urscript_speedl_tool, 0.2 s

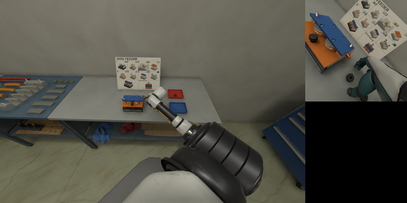R -3 627 563, 0 100 0, -31 0 95, 65, tips 15 7 125, 24 87 126, 7 87 126, -10 40 66, -21 39 59. Base. Head -43 47. Camera 675, 0 73 68, 100 0 0

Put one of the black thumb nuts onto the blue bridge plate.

speedl(in_tool([0.000, 0.003, 0.004, 0.00, 0.00, 0.00]), a=5)
rq_move(82)
set_thumb([0.000, 0.000, 0.000])
set_index([0.000, 0.000, 0.000])
set_middle([0.000, 0.000, 0.000])
set_ring([0.000, 0.000, 0.000])
set_little([0.000, 0.000, 0.000])
set_base([0.000, 0.000, 0.00])
set_head([0.00, 0.00])
